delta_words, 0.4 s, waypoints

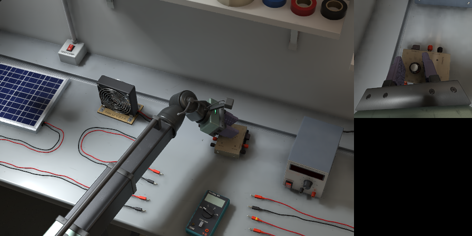R 113 1310 990, 79 62 -2, -3 0 -100, 38. Base. Camera 1367, -3 79 62, 100 4 0

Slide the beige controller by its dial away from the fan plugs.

R right 0 close 38 B500500500
